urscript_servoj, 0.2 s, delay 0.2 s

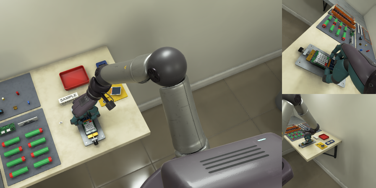R joints 4 38 13 102 -136 -45 75, 482 164 19, -13 2 -99, 19 98 0, 22, tips 16 21 108, 17 71 108, 7 44 66, -10 41 59, -22 41 53. Torso joints 647. Base. Camera -17 304 1089, 39 -31 -87, -58 -81 3
servoj([0.0699, 0.6704, 0.2182, 1.7742, -2.3676, -0.7886, 1.3162])
rq_move(196)
set_thumb([0.016, 0.021, 0.108])
set_index([0.017, 0.071, 0.108])
set_middle([0.007, 0.044, 0.066])
set_ring([-0.010, 0.041, 0.059])
set_little([-0.022, 0.041, 0.053])
set_torso([0.647])
set_base([0.000, 0.000, 0.0000])

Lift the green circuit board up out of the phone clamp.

servoj([0.0670, 0.6548, 0.2157, 1.7746, -2.3704, -0.7993, 1.3263])
rq_move(236)
set_thumb([0.018, 0.035, 0.102])
set_index([0.019, 0.058, 0.102])
set_middle([0.007, 0.045, 0.064])
set_ring([-0.010, 0.043, 0.057])
set_little([-0.021, 0.042, 0.052])
set_base([0.000, 0.000, -0.0001])
